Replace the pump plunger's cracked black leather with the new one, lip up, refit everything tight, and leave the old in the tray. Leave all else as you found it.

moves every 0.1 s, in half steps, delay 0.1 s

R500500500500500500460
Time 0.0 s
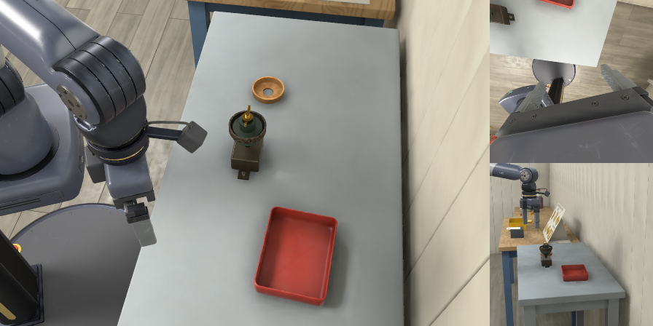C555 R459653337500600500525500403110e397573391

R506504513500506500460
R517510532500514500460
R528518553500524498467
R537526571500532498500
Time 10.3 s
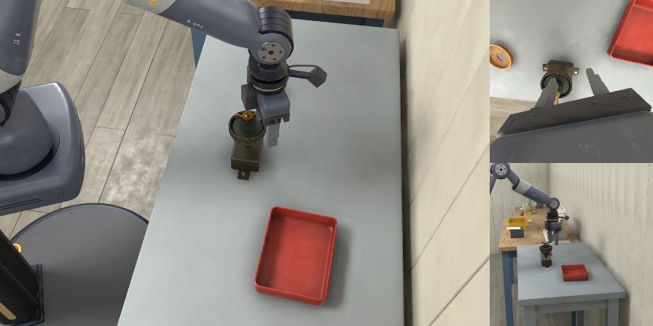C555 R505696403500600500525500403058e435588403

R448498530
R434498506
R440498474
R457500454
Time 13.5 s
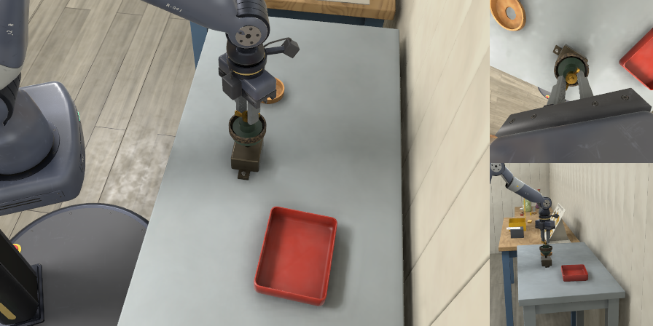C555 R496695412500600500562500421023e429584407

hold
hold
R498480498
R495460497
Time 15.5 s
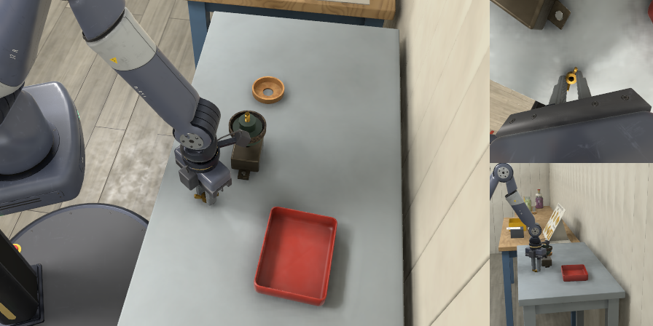C555 R474727386500600500568500426020e439592392

hold
R500500500
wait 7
R500500500500500500517
hold
hold
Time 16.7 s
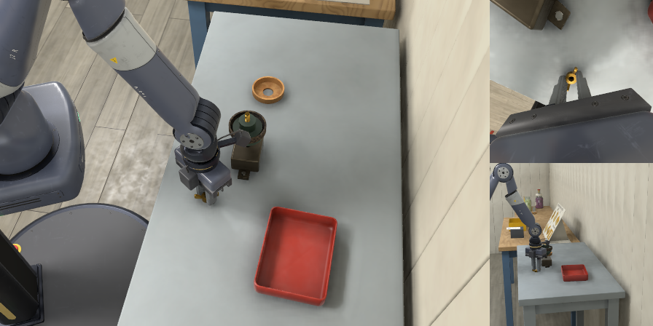C555 R474727386500600500567500426020e439592392

hold
R498494500500500500510
R498474500
R500452502
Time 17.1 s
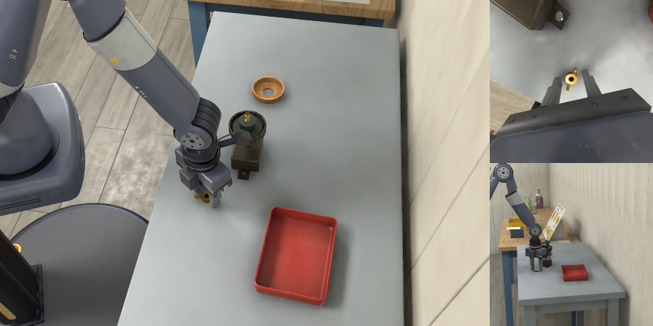C555 R475727386500600500567501426046e439592392

R505430509
R515414520
R527412534
R537418547
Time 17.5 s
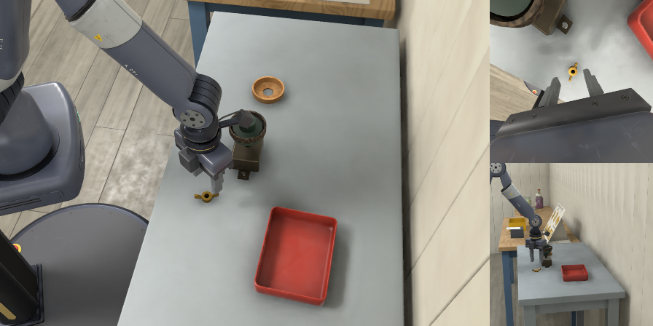C555 R476715387500600500568500426047e429584396

R544428554500500500500
R549436560
R552448563
R552458565
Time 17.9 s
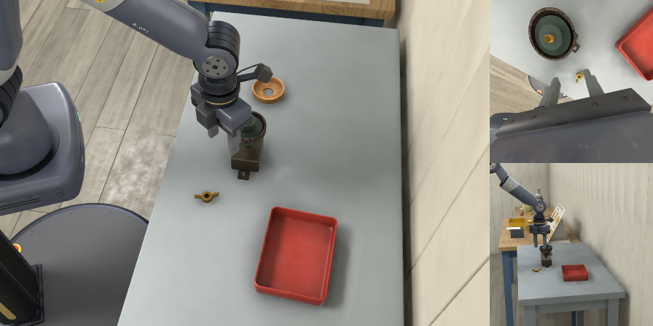C555 R486696400500600500568500426047e423581402

R542478553
R529498536
R515526518
R505542505
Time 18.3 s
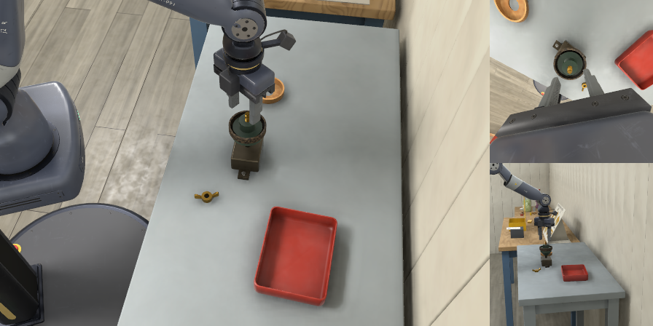C555 R495691411500600500567500426047e427583407

R500540498
R500528498
R498516498
hold
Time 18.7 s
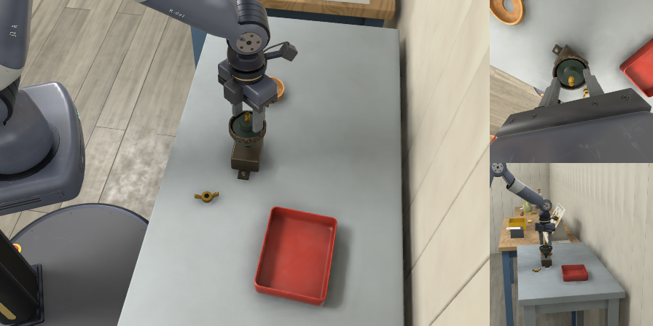C555 R496700412500600500568500426047e432586407

hold
R500498500500500500460
R500498500500500500460
R498500498500500500460
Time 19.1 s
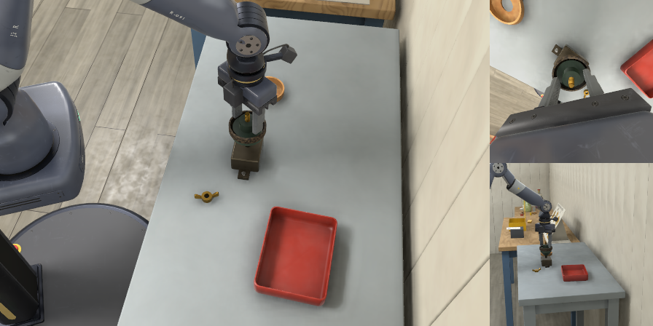C555 R496700412500600500568500426044e432586407

R498500498500500500465
hold
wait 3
R498478498
R498454498
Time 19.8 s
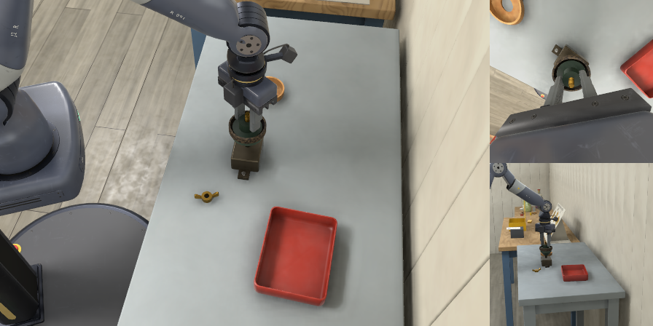C555 R496700412500600500568500426033e432586407

R498438500
R502436498
R513444494
R531458489
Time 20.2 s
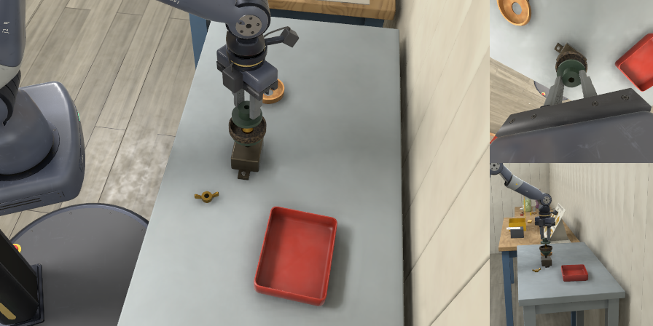C555 R496689412500600500568500426033e426583407

R558482481
R581506472
R585532470
R581554472
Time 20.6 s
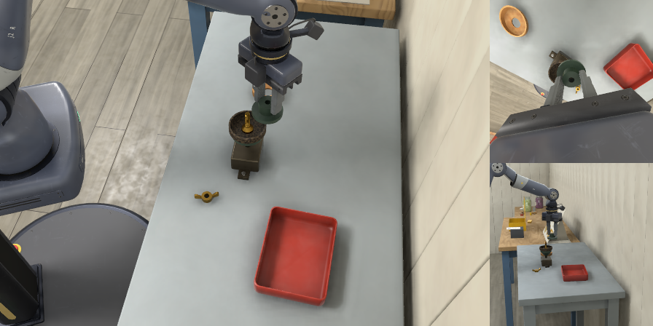C555 R508685408499600500568500426033e433587405

R568570478
R554580482
R538590486
R527596490
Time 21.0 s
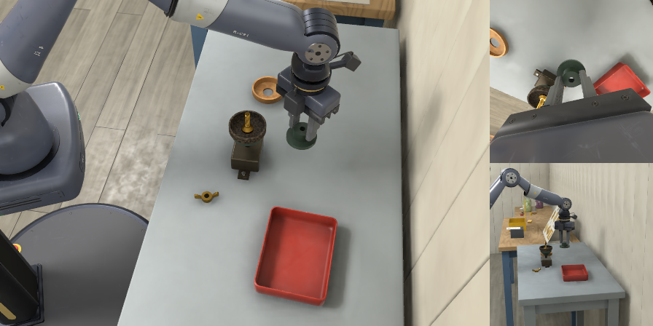C555 R524700403499600500567501426033e449601403

R515588494
R506578497
R502554500
R498532500
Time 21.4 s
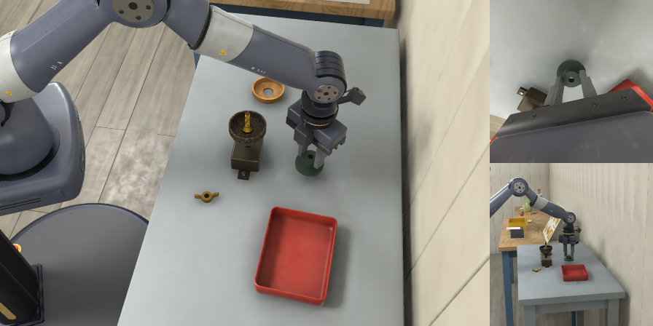C555 R528720401499600500568500426033e458613402

R498510500
hold
hold
R498500500500500498515
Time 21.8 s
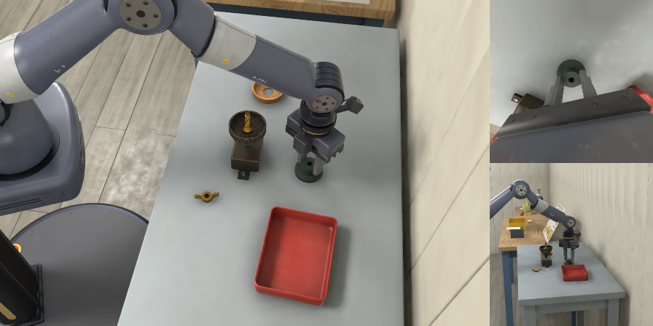C555 R528724401500600500568500426033e460615402

hold
hold
hold
R498486498500504500540
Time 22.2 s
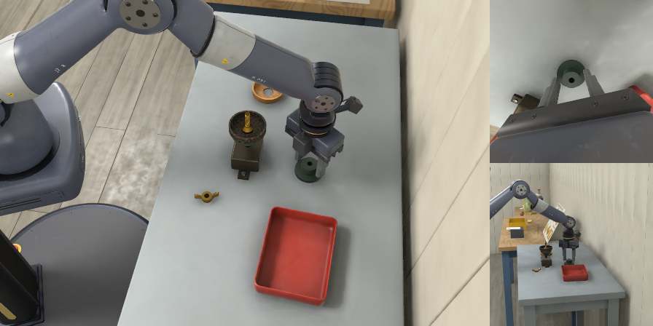C555 R528724401500600500568500426048e460615402

R498462498500512500540
R490434501500518500535
R480410505500524500500
R465404511500526500500
